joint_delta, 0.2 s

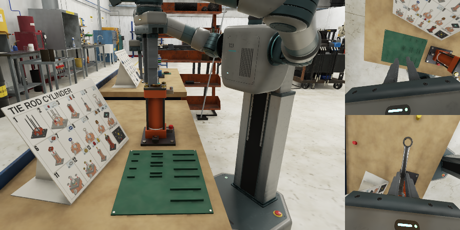R joints 122 48 -111 120 -71 83 -1, 503 -244 248, 0 0 -100, -92 38 0, 17. L joints 107 29 -89 78 -78 102 -138, 683 183 319, 0 0 -100, -15 -99 0, 25. Torso joints 637. Base. Camera 962 745 430, -50 -80 -33, -85 53 1

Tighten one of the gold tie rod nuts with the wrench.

R496485504497502495512483 B500500500
